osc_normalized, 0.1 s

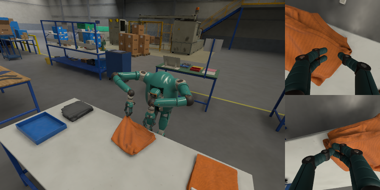R 447 -151 89, 26 1 -97, 15 99 5, 0, tips 0 -2 141, 12 6 145, -12 7 145. L 491 122 103, 10 -2 -99, -28 96 -4, 27, tips 0 22 145, 12 -21 147, -12 -21 147. Base. Camera 1376 555 909, -77 -45 -45, -52 85 5

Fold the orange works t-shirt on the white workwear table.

[0.000, 0.000, 0.000, 0.000, 0.000, 0.000, 1.00, 0.000, 0.000, 0.000, 0.000, 0.000, 0.000, 0.000, 0.000, 0.000, -0.010, -0.014, 0.006, -0.045, -0.022, 0.045, 0.52, 0.000, 0.000, 0.000, 0.000, 0.000, 0.000, 0.000, 0.000, 0.000, 0.000, 0.000, 0.000]
